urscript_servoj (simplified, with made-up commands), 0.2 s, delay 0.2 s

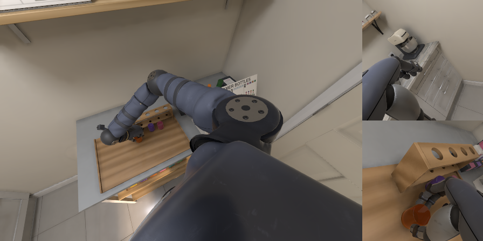R joints 75 19 -117 84 62 -92 158, 504 -175 50, 0 0 -100, 15 -99 0, 31, tips 15 23 124, 25 69 125, 6 69 125, -10 40 60, -21 40 54. L joints 46 110 -46 141 44 -56 78, 429 420 391, 32 11 -94, -88 -32 -34, 96, tips 15 12 123, 21 -106 124, 4 -106 125, -13 -107 122, -28 -104 102. Torso joints 855. Base. Head -54 55. Camera 92 -58 705, 34 -46 -82, -81 -59 0
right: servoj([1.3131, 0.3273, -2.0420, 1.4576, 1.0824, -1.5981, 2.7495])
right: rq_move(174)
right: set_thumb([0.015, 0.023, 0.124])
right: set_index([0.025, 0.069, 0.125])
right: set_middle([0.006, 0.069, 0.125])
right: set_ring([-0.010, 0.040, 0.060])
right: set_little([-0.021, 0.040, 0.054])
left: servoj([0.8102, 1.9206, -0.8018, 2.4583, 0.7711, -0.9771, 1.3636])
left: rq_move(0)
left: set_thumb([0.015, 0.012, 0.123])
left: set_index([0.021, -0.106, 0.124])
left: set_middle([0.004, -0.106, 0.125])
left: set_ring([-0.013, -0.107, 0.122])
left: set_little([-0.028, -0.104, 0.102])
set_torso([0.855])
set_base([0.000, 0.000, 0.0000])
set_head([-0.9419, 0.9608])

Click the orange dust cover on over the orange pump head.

right: servoj([1.3642, 0.3438, -2.0443, 1.5136, 1.1166, -1.6222, 2.7592])
right: rq_move(213)
right: set_thumb([0.017, 0.045, 0.118])
right: set_index([0.022, 0.057, 0.122])
right: set_middle([0.006, 0.059, 0.122])
right: set_ring([-0.010, 0.041, 0.057])
right: set_little([-0.021, 0.041, 0.051])
left: servoj([0.8103, 1.9220, -0.8059, 2.4600, 0.7661, -0.9752, 1.3673])
set_torso([0.856])
set_base([0.000, 0.000, 0.0004])
set_head([-0.9408, 0.9606])
